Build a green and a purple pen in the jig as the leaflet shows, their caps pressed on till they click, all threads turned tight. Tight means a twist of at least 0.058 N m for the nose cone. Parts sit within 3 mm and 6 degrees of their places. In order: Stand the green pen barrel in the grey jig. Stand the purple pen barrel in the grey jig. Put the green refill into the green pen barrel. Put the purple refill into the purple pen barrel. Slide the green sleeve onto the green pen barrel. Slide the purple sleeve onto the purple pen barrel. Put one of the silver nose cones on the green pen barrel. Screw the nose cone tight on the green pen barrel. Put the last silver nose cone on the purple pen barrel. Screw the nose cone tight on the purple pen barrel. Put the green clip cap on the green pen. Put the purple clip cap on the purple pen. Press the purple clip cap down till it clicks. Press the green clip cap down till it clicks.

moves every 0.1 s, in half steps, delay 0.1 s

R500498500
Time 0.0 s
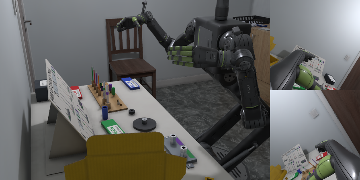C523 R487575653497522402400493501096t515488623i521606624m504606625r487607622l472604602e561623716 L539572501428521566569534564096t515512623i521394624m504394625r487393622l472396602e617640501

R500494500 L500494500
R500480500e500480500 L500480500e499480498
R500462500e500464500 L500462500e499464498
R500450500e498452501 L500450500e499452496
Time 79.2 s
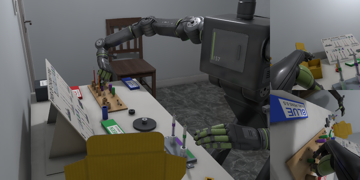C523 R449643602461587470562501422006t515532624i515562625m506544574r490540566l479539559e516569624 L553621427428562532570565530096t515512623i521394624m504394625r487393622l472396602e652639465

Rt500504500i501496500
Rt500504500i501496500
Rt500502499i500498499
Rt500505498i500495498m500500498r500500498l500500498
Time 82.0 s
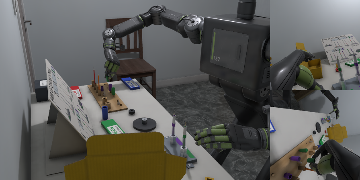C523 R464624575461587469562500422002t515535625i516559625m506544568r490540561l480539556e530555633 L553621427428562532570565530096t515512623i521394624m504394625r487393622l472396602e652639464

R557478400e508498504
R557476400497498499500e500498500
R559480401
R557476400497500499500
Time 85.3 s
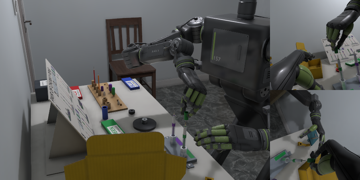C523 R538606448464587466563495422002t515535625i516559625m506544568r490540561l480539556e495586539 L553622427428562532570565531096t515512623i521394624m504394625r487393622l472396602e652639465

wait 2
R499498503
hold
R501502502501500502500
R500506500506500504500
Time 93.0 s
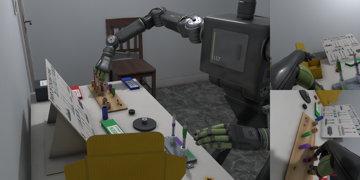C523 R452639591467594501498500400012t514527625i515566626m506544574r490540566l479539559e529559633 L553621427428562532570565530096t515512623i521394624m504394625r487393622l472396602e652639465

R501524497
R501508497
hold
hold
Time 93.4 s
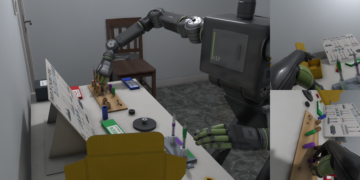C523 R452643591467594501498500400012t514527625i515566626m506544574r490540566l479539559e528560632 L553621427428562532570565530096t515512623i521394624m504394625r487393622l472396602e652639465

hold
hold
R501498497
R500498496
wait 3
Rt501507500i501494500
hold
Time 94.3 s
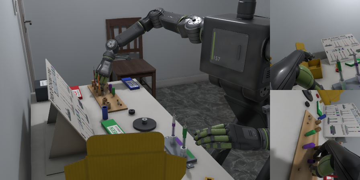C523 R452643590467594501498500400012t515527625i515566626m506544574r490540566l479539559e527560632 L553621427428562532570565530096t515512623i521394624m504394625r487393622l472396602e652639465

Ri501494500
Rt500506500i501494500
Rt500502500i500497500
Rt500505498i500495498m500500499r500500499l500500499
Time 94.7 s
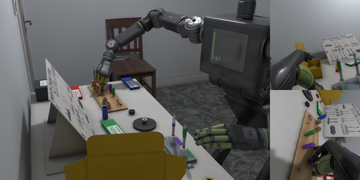C523 R452643590467594501498500400003t515534625i516559626m506544574r490540566l479539559e528560632 L553621427428562532570565530096t515512623i521394624m504394625r487393622l472396602e652639465

Rt501507497i501494497m500500497r500500497l500500497
Rt500509497i501492497
Ri501492498m500500497r500500497
Rm500500497r500500497l501501498
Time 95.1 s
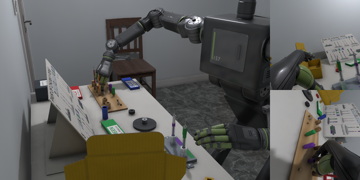C523 R452643590467594501498500400002t515535624i516559625m506544571r490540563l479539557e528560632 L553621427428562532570565530096t515512623i521394624m504394625r487393622l472396602e652639465

R501498497t501508498m500500497l501501498
hold
Rm500500497r499501498l500501498
Rt501506499i501494499m500500498l501500501
Rl501500501
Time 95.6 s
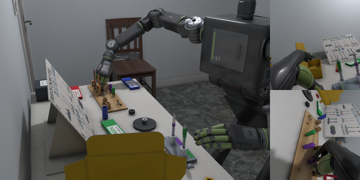C523 R452643590467594501498500400002t515534624i516559626m506544567r490541560l479541554e528560632 L553621427428562532570565530096t515512623i521394624m504394625r487393622l472396602e652639465

Ri501494498
hold
hold
hold
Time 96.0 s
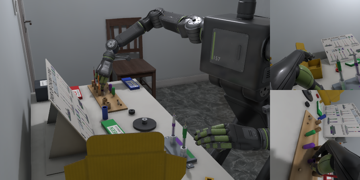C523 R452643590467594501498500400002t515534625i516558626m506544566r490541560l479540555e528560632 L553621427428562532570565530096t515512623i521394624m504394625r487393622l472396602e652639465

hold
hold
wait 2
R501472497
R499444498
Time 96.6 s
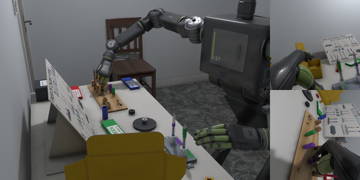C523 R452641590467594501498500400002t515534625i516558626m506544566r490541560l479540555e528559633 L553621427428562532570565530096t515512623i521394624m504394625r487393622l472396602e652639465

R500416500501496502500
R501398497500492500500
R504390494500490500500
R508390486500490500500
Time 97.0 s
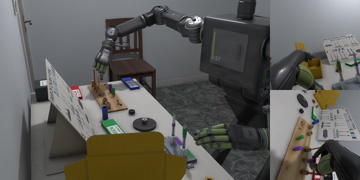C523 R452621590466594499503500400002t515534625i516558626m506544566r490541560l479540555e533556635 L553621427428562532570565530096t515512623i521394624m504394625r487393622l472396602e652639465

R517398472500490500500
R528406454499488498500
R540426436499488498500
R550448422497488499500
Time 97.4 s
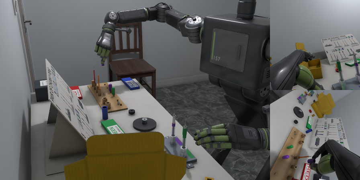C523 R457602581467594496511500401002t515534625i516558626m506544566r490541560l479540555e536554636 L553621427428562532570565530096t515512623i521394624m504394625r487393622l472396602e652639465

R557470411498488501500
R559486406498486501500
R559496406497486499500
R559498406499486498500
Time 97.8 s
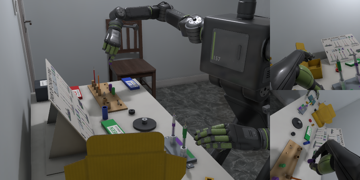C523 R470597562467594492520499402002t515534625i516558626m506544566r490541560l479540555e535553636 L553621427428562532570565530096t515512623i521394624m504394625r487393622l472396602e652639465

R561500405499486498500
R561498405497484499500
R561498405498484501500
R560498408498486501500
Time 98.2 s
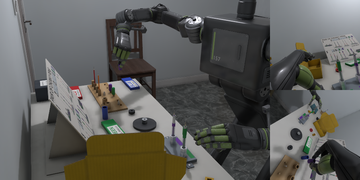C523 R483597542469594488531498405002t515534625i516558626m506544566r490541560l479540555e527557632 L553621427428562532570565530096t515512623i521394624m504394625r487393622l472396602e652639465

R561498405497486499500
R561498405497486499500
R559498406499486498500
R560498408500486500500e425542425
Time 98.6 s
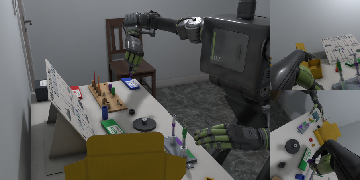C523 R496597522471594484540497409002t515534625i516558626m506544566r490541560l479540555e513566622 L553621427428562532570565530096t515512623i521394624m504394625r487393622l472396602e652639465

R561498407498486501500e429538418
R561498407497486499500e433532405
R560498408499486498500
R560496408498486501500
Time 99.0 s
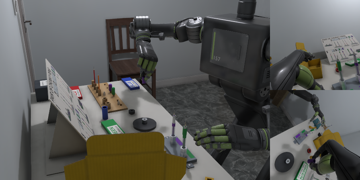C523 R509597501473594480550496413002t515534625i516558626m506544566r490541560l479540555e498573601 L553621427428562532570565530096t515512623i521394624m504394625r487393622l472396602e652638465

R560498409498488501500
R562500409499488498500
R560498409499488498500
R560500409498490501500
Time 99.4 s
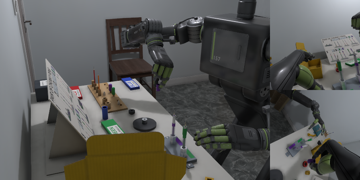C523 R521597482476594478558496418002t515534625i516558626m506544566r490541560l479540555e490577575 L553621427428562532570565531096t515512623i521394624m504394625r487393622l472396602e652638465

R556510420498492501500e493506400
R546524434498492501500
R528536460498494501500
R512540485497496499500
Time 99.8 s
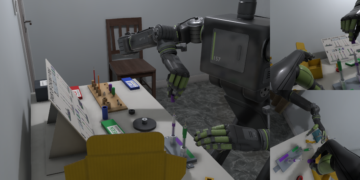C523 R531602467476594476562496422002t515534625i516558626m506544566r490541560l479540555e490580558 L553622427428562532570565531096t515512623i521394624m504394625r487393622l472396602e652639465

R502526499
hold
hold
hold
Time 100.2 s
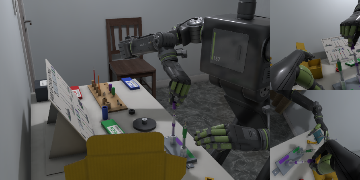C523 R531606466477594475563495422002t515534625i516558626m506544566r490541560l479540555e490582559 L553622427428562532570565531096t515512623i521394624m504394625r487393622l472396602e652639465

hold
hold
R501498504
R502498506
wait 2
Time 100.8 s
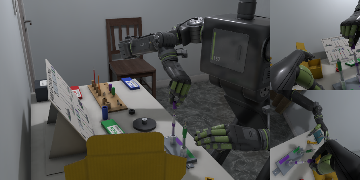C523 R531606467477594475563495422002t515534625i516558626m506544566r490541560l479540555e490582559 L553622427428562532570565531096t515512623i521394624m504394625r487393622l472396602e652639465

hold
R498504501504500500500
R498510501509500501500
R501512502
R503514501
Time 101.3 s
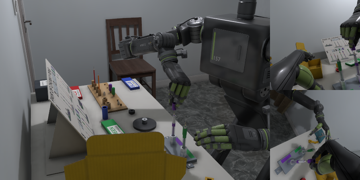C523 R531608467477595479563498422002t515534625i516558626m506544566r490541560l479540555e490582558 L553622427428562532570565531096t515512623i521394624m504394625r487393622l472396602e652639465

R501524502
R501534502
R501542502500500500500
R501546502
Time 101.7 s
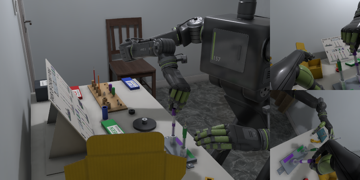C523 R531615467477595479563498422002t515534625i516558626m506544566r490541560l479540555e491586559 L553622427428562532570565531096t515512623i521394624m504394625r487393622l472396602e652639465

R501538502
R501524502
R501510502
hold
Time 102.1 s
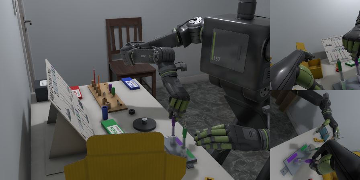C523 R531621467477595479563498422002t515534625i516558626m506544566r490541560l479540555e492590560 L553621427428562532570565531096t515512623i521394624m504394625r487393622l472396602e652639465

hold
Rt500503499i500497499
Rt499500500i500499500l500500501
Rt500498500i500502500l500500501
Rt501496500i500504500l501500500
Rt501493499i500508499m500500502r500500502l500500501
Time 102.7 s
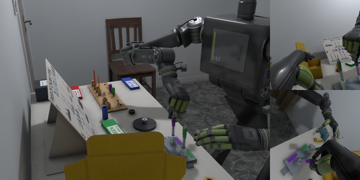C523 R531621467477595479563498422005t515532625i516560626m506544566r490541560l479540555e492590560 L553622427428562532570565531096t515512623i521394624m504394625r487393622l472396602e652639465

Rm500501503r500499504l500499502
Rt500497500i499504500m500501504r500499504l500499503
Rm500500502r500500504l501499503
Rt500501500m500500503r500500502
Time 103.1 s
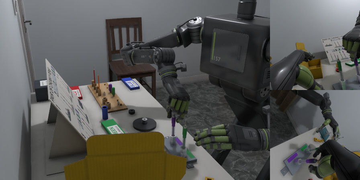C523 R531621467477595479563498422014t515526625i515567626m506544570r490540564l479539559e492590560 L553621427428562532570565531096t515512623i521394624m504394625r487393622l472396602e652639465

Ri500499500m500500504r500500502
hold
Rm499500505
Rm499500505
R500488500t500503499i500496499m500499502
R498462501t500506499i500493499m500500498r500501498l500500498
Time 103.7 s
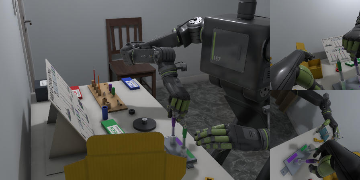C523 R531620467477595479563498422012t515528624i515566625m506543575r490540566l479539559e492589560 L553621427428562532570565531096t515512623i521394624m504394625r487393622l472396602e652639465

R496436506r500500497l500500497
R489420517m500500497r500500497
R476434539503502501500t500497501i500504501m500500502r500500502l500500502
R460466564503504501500r500500502l500500502
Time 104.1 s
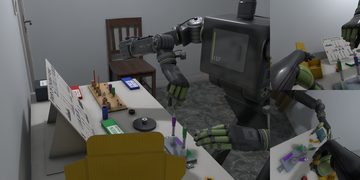C523 R528606471476595480562499422005t515532624i516561625m506543571r490540563l478539557e490581562 L553622427428562532570565531096t515512623i521394624m504394625r487393622l472396602e652639465

R446494584503504501500r500500502
R440510591505504502500t500498500m500500501r500500501l501500501
R439518593505506502500
R440520591506508504500e529482613
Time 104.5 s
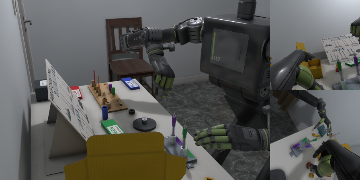C523 R516607489474595483559502419010t515529624i516565626m506543574r490540566l479539559e492579585 L553621427428562532570565531096t515512623i521394624m504394625r487393622l472396602e652639465

R440518591508508504500
R440518591508508504500
R440520591506508504500
R438520591508508504500
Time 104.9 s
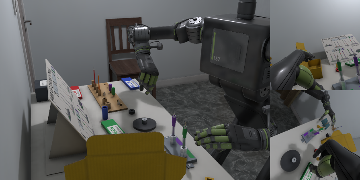C523 R502611509471595489554507416010t515529624i516565626m506543574r490540566l479539560e502574607 L553621427428562532570565531096t515512623i521394624m504394625r487393622l472396602e652639465

R439518589508508504500
R439518589508508504500
R439518589508508504500
R439520589507508502500
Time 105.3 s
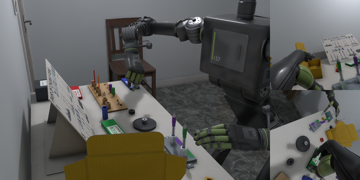C523 R489616529468595496549512414010t515529624i516565626m506543574r490540566l479539560e513568621 L553621427428562532570565530096t515512623i521394624m504394625r487393622l472396602e652639465

R439520589507508502500
R439518589508508504500
R439518589508508504500
R439520589508508504500
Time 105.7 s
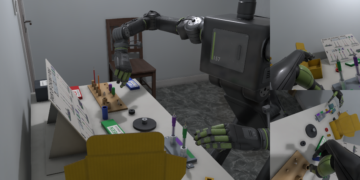C523 R476620549466594502543517412010t515529624i516565626m506543574r490540566l479539560e521562628 L553621427428562532570565530096t515512623i521394624m504394625r487393622l472396602e652639465

R439520589506506504500
R438518591505506502500
R442524585507506502500
R449534574507506502500
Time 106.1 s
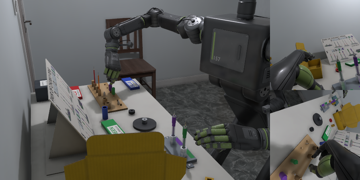C523 R462625569465593507539522410010t515529624i516565626m506543574r490540566l479539560e524559630 L553621427428562532570565530096t515512623i521394624m504394625r487393622l472396602e652639465

R462544553505504502500
R480548527
R495536508503502501500
hold
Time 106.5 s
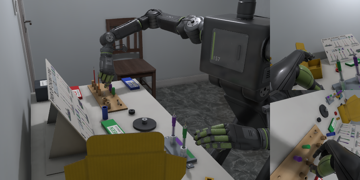C523 R457635577465593510537524410010t515529624i516565626m506543574r490540566l479539560e522561629 L553621427428562532570565530096t515512623i521394624m504394625r487393622l472396602e652639465

R501500497
R501498497
hold
R499510496
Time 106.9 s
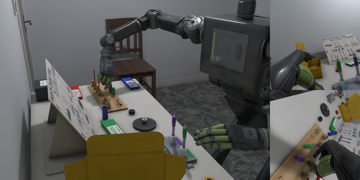C523 R457635577464593511536525410010t515529624i516565626m506543574r490540566l479539560e522561629 L553621427428562532570565530096t515512623i521394624m504394625r487393622l472396602e652639465

R495532493
R495546491
R498542494
R499526498
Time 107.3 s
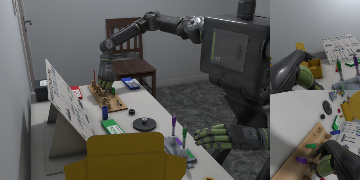C523 R456643576464593511536525410010t515529624i516565626m506543574r490540566l479539560e520564627 L553621427428562532570565530096t515512623i521394624m504394625r487393622l472396602e652639465

R502510499
Ri499501500
R502502499500500500500
hold
hold
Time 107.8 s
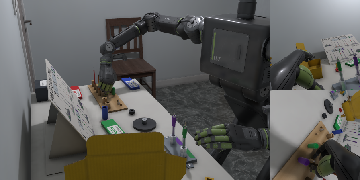C523 R456644575464593510536524410010t515529624i515563625m506543574r490540566l479539560e520564627 L553621427428562532570565530096t515512623i521394624m504394625r487393622l472396602e652639465

R503502501i499503500
R503504501
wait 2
R502500499i499503501
R502498499
R502500499496496500500i499504501
R501500502489494500500
R501500502492496501500
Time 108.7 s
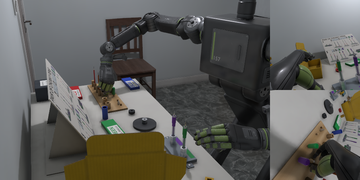C523 R456644576464593507538522410010t515529624i515564625m506543574r490540566l479539560e520564628 L553621427428562532570565530096t515512623i521394624m504394625r487393622l472396602e652639465

hold
hold
R501500497500500500500t500505500i500497501
Ri500496500
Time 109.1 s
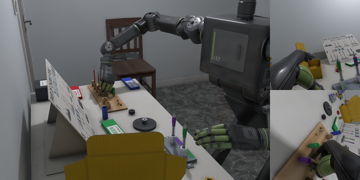C523 R456644576463593504538519410009t515530624i515564625m506543574r490540566l479539560e520564628 L553621427428562532570565530096t515512623i521394624m504394625r487393622l472396602e652639465

Ri501495500
Rt500504500i501493499
Rt500504500
Ri501494500
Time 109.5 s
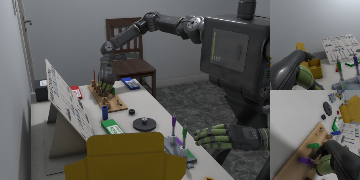C523 R456645576463593504538519410002t515535624i516559626m506543574r490540566l479539560e520564628 L553621427428562532570565530096t515512623i521394624m504394625r487393622l472396602e652639465

Rt500502499i500497499
Rt501505498i501494498m500500497r500500498l500500498
Ri501495498r500500497
Rt501506499m500500497r500500497l500500497
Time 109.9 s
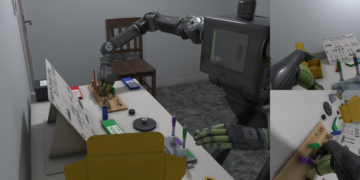C523 R456645576463593504538519410001t515535624i516557625m506544572r490540564l479539558e520564628 L553621427428562532570565530096t515512623i521394624m504394625r487393622l472396602e652639465

Rm500500497r500500497
Rm500500497r500501498l500501498
Rr500501498
Rl501500500
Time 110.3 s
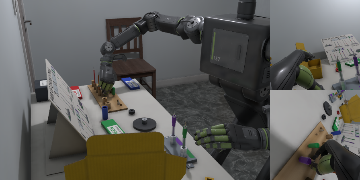C523 R456645576463593505538519410001t515535625i516557625m506544569r490541561l478540556e520564628 L553621427428562532570565530096t515512623i521394624m504394625r487393622l472396602e652639465

hold
hold
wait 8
R501498497
R500500496
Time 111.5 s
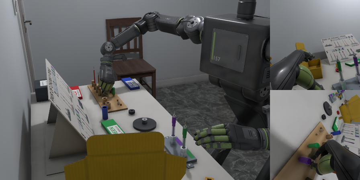C523 R456645576463593505538519410001t515535625i516557625m506544568r490541561l479539556e520564628 L553621427428562532570565530096t515512623i521394624m504394625r487393622l472396602e652639465

R500500496
hold
hold
R501494497
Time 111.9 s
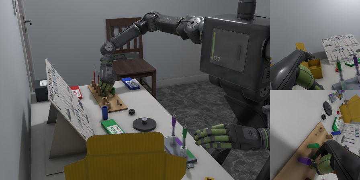C523 R456645575463593505538520410001t515535625i516557625m506544568r490541561l479539556e520564628 L553621427428562532570565530096t515512623i521394624m504394625r487393622l472396602e652639465

R501488497
R499484498
R499484498
R502488499
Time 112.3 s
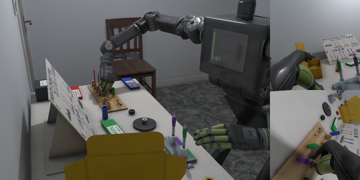C523 R456642575463593505538519410000t515535625i516557625m506544568r490541561l479539556e521563628 L553621427428562532570565530096t515512623i521394624m504394625r487393622l472396602e652639465

R502494499
hold
hold
R502472495
R507444489
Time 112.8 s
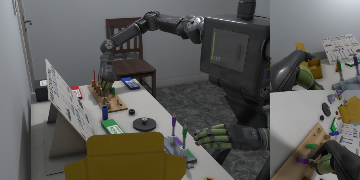C523 R456641575464593505538519410000t515535625i516557625m506544568r490541561l479539556e521562628 L553621427428562532570565530096t515512623i521394624m504394625r487393622l472396602e652639465

R522430466
R538434441499498498500
R552448421497496499500
R558466410
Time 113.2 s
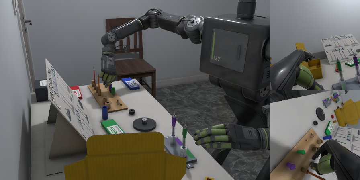C523 R462628566464593504539519410000t515535625i516557625m506544568r490541561l479539556e523559630 L553621427428562532570565530096t515512623i521394624m504394625r487393622l472396602e652639465

R561476405497498499500
R560476403497496499500
R561476405497496499500
R563476404497496499500
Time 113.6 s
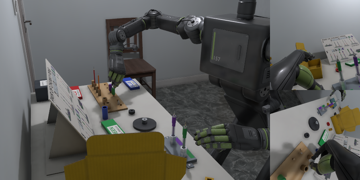C523 R474622546464593501542517411000t515535625i516557625m506544568r490541561l479539556e519563627 L553621427428562532570565530096t515512623i521394624m504394625r487393622l472396602e652639465

R563476404497496499500e456532463
R561476405497496499500e451530454
R561476405496496500500
R561478405497494499500
